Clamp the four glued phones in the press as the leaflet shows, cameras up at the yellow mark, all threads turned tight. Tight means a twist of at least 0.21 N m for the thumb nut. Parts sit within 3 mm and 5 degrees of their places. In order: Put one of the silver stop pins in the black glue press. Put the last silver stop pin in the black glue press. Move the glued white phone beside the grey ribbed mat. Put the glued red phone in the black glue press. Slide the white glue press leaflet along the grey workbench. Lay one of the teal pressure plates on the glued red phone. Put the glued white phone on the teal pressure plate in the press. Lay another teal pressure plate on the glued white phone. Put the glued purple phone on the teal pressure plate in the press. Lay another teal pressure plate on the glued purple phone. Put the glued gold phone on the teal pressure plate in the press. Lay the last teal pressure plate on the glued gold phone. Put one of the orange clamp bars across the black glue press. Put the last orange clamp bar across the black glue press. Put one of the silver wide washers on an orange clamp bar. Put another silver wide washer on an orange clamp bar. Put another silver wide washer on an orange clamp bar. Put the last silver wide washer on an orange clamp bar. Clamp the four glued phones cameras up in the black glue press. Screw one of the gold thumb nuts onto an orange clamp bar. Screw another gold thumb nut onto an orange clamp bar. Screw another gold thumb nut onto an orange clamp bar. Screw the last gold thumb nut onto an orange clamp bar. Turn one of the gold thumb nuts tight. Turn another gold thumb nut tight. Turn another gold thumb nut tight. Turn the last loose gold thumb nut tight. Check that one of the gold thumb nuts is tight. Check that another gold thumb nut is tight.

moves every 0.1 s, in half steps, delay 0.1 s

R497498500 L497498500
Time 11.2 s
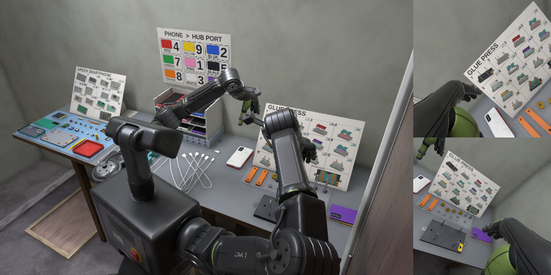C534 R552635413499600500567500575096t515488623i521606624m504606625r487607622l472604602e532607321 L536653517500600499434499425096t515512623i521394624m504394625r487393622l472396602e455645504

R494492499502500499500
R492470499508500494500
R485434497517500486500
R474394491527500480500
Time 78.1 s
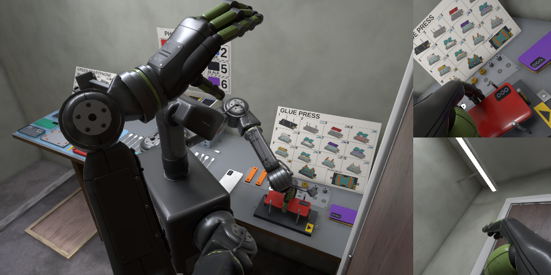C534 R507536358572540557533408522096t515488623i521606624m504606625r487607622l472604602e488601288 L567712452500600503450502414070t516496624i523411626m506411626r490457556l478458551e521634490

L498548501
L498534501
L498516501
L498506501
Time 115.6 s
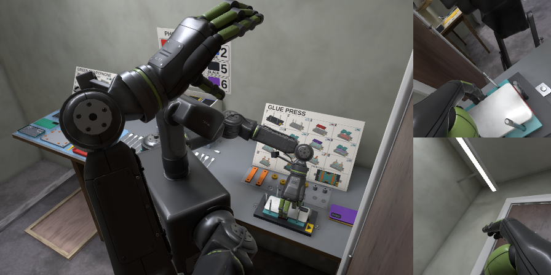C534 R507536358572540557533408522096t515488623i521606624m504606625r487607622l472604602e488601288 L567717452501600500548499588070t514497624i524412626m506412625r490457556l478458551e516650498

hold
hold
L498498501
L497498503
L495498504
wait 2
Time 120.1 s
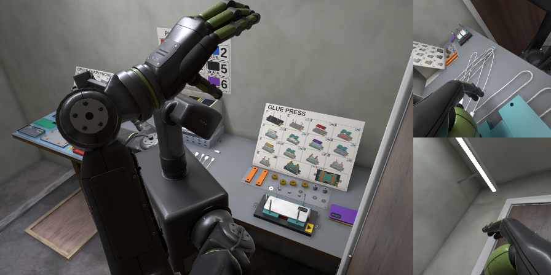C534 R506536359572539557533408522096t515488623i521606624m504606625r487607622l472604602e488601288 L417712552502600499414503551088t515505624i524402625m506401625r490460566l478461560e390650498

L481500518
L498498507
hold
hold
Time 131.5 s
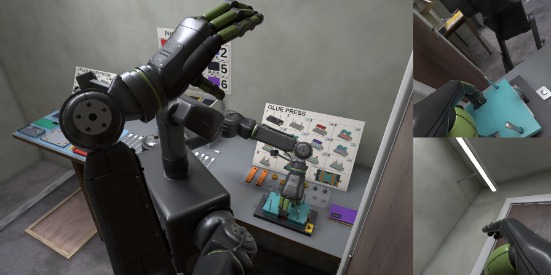C534 R507536358572539557533408522096t515488623i521606624m504606625r487607622l472604602e488601288 L566715452501600498547501588055t515491624i524421625m507420625r490458558l478459553e515649499

L498466501t500510500i500487500m500487500r500501504l500500503
L498450501t500506500i500491500m500491500r500501505l501502505
L498436501503500500500t500501500r500501505e498462504
L498430501e503456500
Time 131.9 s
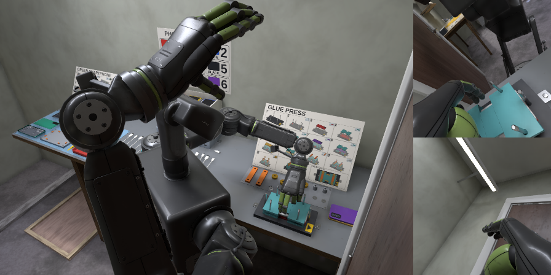C534 R507536358572539557533408522096t515488623i521606624m504606625r487607622l472604602e488601288 L566707452501600498547501588077t515500624i524408626m507408626r490459563l478460557e514644500

L500434500501500502500l500500502e497462500
L500448500501500502500r500500501e499472498
L497466500
L498478501r500500501
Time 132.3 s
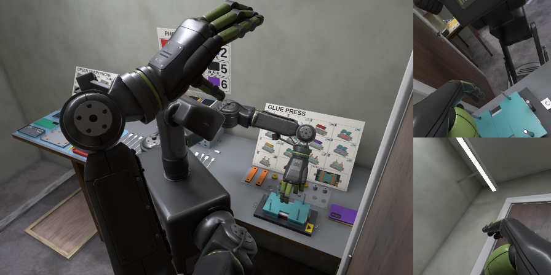C534 R507536358572539557533408522096t515488623i521606624m504606625r487607622l472604602e488601288 L566694451500600500548500588077t515499624i524407626m507408626r490460565l478461559e514637500

hold
hold
hold
B501499499
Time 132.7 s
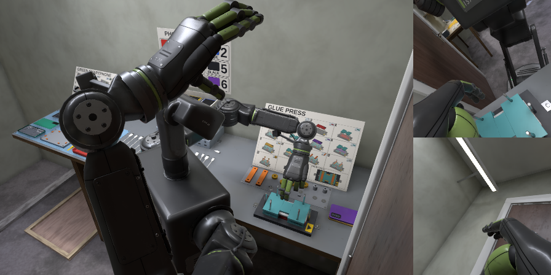C534 R507536358572539557533408522096t515488623i521606624m504606625r487607622l472604602e488601288 L566693452500600500548500588077t515499624i524407626m507408626r490460566l478461559e514637500

B506495489
B515487472
B522479458
B524477455
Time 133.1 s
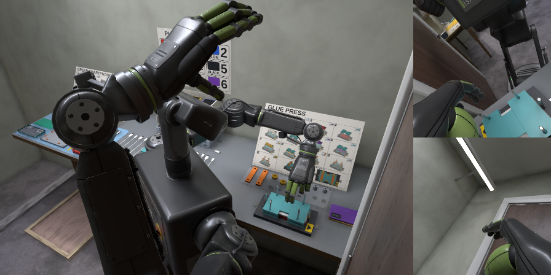C534 R509535355576539552534408520096t515488623i521606624m504606625r487607622l472604602e487601286 L575692444501600500554500584077t515499624i524407626m507408626r490460566l478461559e528637495

B520482463
B511490480
hold
hold
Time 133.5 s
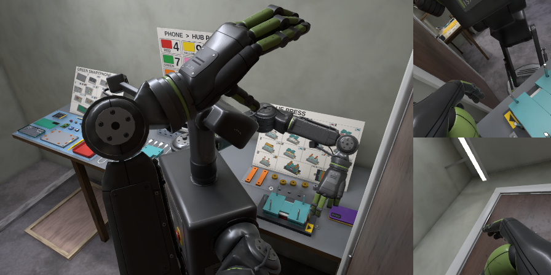C534 R518536348579540547536408517096t515488623i521606624m504606625r487607622l472604602e486601283 L589693433499600500560500580077t515499624i524407626m507408626r490460566l478461559e542637489

hold
hold
hold
hold
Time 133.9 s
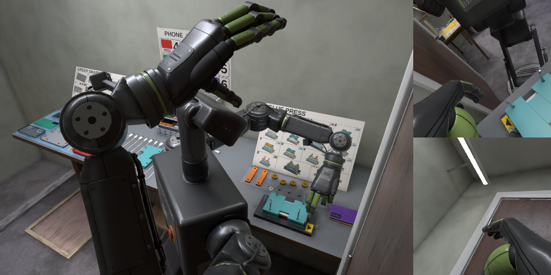C534 R514536350579539547536408517096t515488623i521606624m504606625r487607622l472604602e486601283 L586692434500600500559500580077t515499624i524407626m507408626r490460566l478461559e542637489

hold
hold
hold
L497474503500496500500t500505500i500495500m500495500
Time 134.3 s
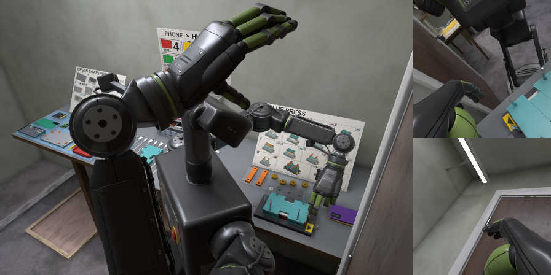C534 R515536350579539547536408517096t515488623i521606624m504606625r487607622l472604602e486601283 L587693433500600500559500580077t515499624i524407626m507408626r490460566l478461559e542637489

L504456502500490500500
L515466506500464500500
L525492511500438500500e473486536
L532510513497422500500e468492543
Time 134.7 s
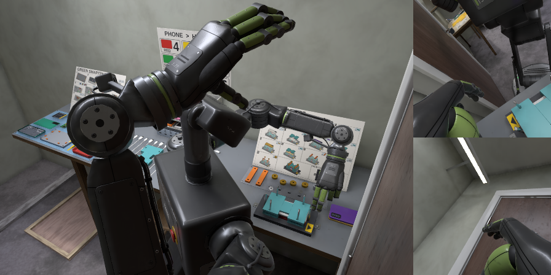C534 R515536349579539547536408517096t515488623i521606624m504606625r487607622l472604602e486601283 L590687434500600500537500593087t514504624i524402626m507403626r490460566l478461559e539634493

R498498504 L533520514497414500500e468496543
L533528514499412498500e465490540
L534528513499412498500e470482530
L534528513499412498500e474468519
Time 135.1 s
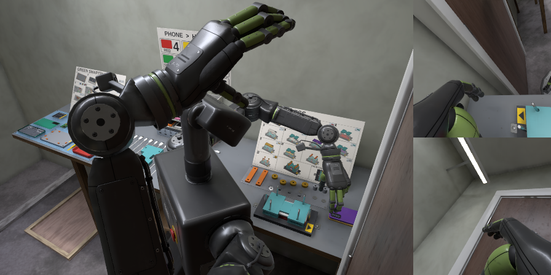C534 R515536350579539547536408517096t515488623i521606624m504606625r487607622l472604602e486601283 L597692437499600500474500597087t514504624i524402626m507403626r490460566l478461559e533632500

L534524513499414498500e486450502
L530522511499422498500e497434481
L528520508500430497500
L525518508500440497500
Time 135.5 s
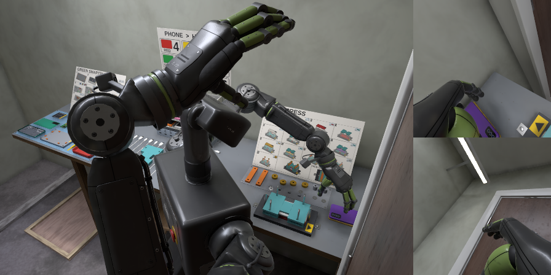C534 R515536350579540547536408517096t515488623i521606624m504606625r487607622l472604602e486601283 L604698439500600499425501566087t514504624i524402626m507403626r490460566l478461559e532619497

L519514507500454497500
L514510507500464497500
L511508507500468500500
L511508507500468500500e516464435
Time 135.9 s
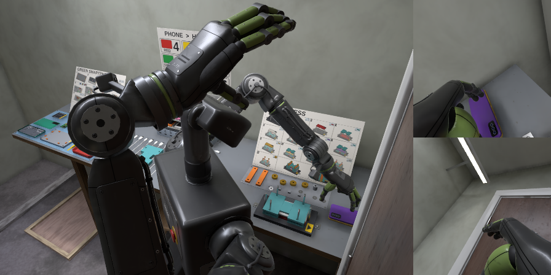C534 R515536349579539547536408517096t515488623i521606624m504606625r487607622l472604602e486601283 L608701440501600499409501541087t514504624i524402626m507403626r490460566l478461559e536604481

L514508507500466500500e513492468
L519516507500448500500e515532508
L532522510499426498500e523568528
L539524512499414496500e532588520
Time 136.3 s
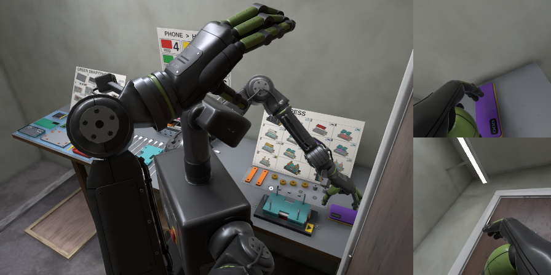C534 R515536349579539547536408517096t515488623i521606624m504606625r487607622l472604602e486601283 L612704441501600500400501503087t514504624i524402626m507403626r490460566l478461559e539610480

L539524512500412497500e537594500
L536526512500412497500e540598479
L535526510500412500500e539600462
L530526508500418500500e538588442
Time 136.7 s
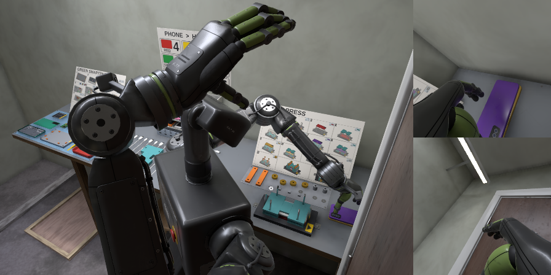C534 R515536349579540547536408517096t515488623i521606624m504606625r487607622l472604602e486601283 L620710444502600501418502442087t514504624i524402626m507403626r490460566l478461559e547631477

L528524508500426500500e530580436
L521518506500442500500e522566442
L512514505500458500500e510550455
L505508503500478500500e507528471
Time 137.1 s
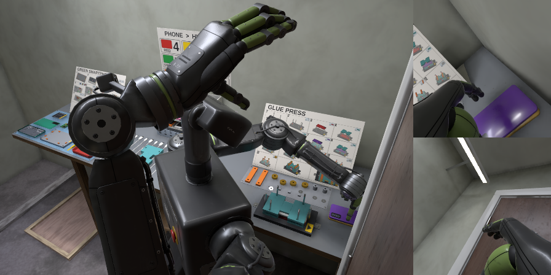C534 R516536349579540547536408517096t515488623i521606624m504606625r487607622l472604602e486601283 L625714445501600502452502413087t514504624i524402626m507403626r490460566l478461559e552645465

L501500502502492499500e501512489
Le501504494
hold
hold
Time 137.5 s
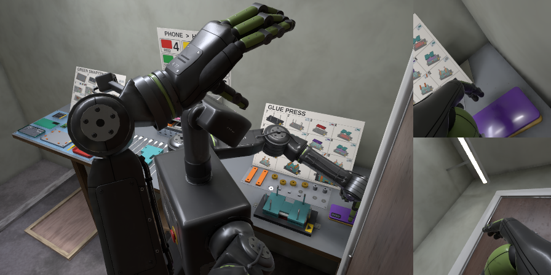C534 R515535349579539547536408517096t515488623i521606624m504606625r487607622l472604602e486600282 L626714445501600503455503411087t514504624i524402626m507403626r490460566l478461559e552646463

hold
hold
hold
L500496503
hold
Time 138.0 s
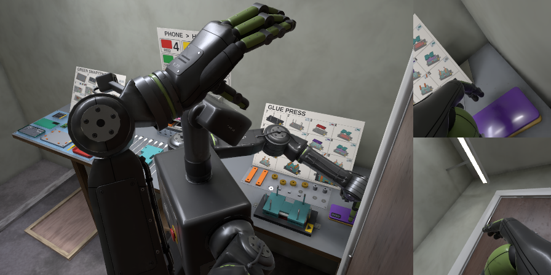C534 R515536349579539547536408517096t515488623i521606624m504606625r487607622l472604602e486601282 L626714445501600503455503411087t514504624i524402626m507403626r490460566l478461559e552646463

hold
L498498501
hold
L498502504
L498514504
L499526506497498500500e498528501
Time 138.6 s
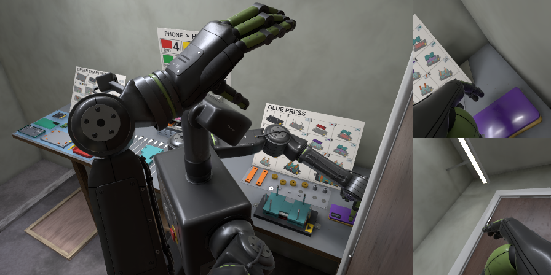C534 R515536349579539547536408517096t515488623i521606624m504606625r487607622l472604602e486601282 L626715446501600503455503411087t514504624i524402626m507403626r490460566l478461559e552647463

L500530503e499540498
L498532501e499538493
L500524500e499528490
L498522501e497522497
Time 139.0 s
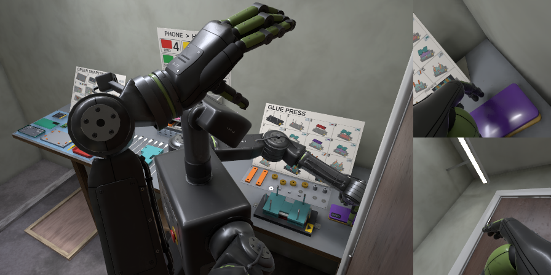C534 R515536350579540547536408517096t515488623i521606624m504606625r487607622l472604602e486601283 L626721446501600501456502410087t514504624i524402626m507403626r490460566l478461559e552654463

hold
hold
hold
hold
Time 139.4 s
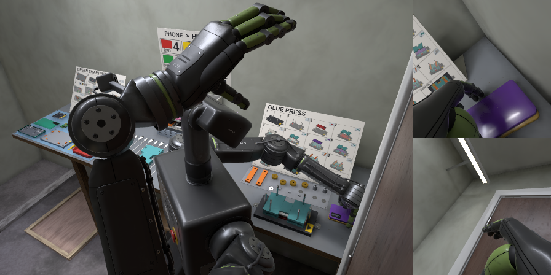C534 R515536349579540547536408517096t515488623i521606624m504606625r487607622l472604602e486601283 L626724446501600502456502410087t514504624i524402626m507403626r490460566l478461559e552656463

hold
hold
L498500501
hold
L498500501
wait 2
Lt501497500i500503500m500503500
Lt501495500i500504500m500504500
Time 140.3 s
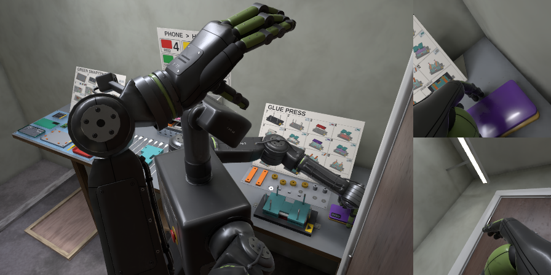C534 R515536349579539547536408517096t515488623i521606624m504606625r487607622l472604602e486601283 L626724446501600502455502410086t515504624i524403626m507403626r490460566l478461559e552656463

Li500504500m500504500
Lt500496500i500504500m500505500
Lt500495500i500504500m500505500
Li500504500m500505500
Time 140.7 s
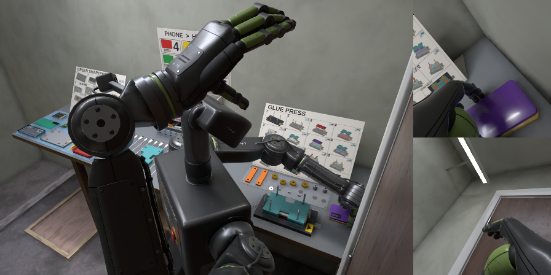C534 R515536349579539547536408517096t515488623i521606624m504606625r487607622l472604602e486601283 L626724446501600502455502410073t515497624i524409626m507409626r490460566l478461559e552656463

Lt500496500i500504500m500500499
Lt500497500i500501500m500501500
Lt500489500i500504500m500505499r500500498l501500499
Lt501480499i499508500m500510499r500500497l501500497
Lt501477499i499511500m499511499
Lt501476498i499512500m499513499r500500497
Lr500500497l500500498
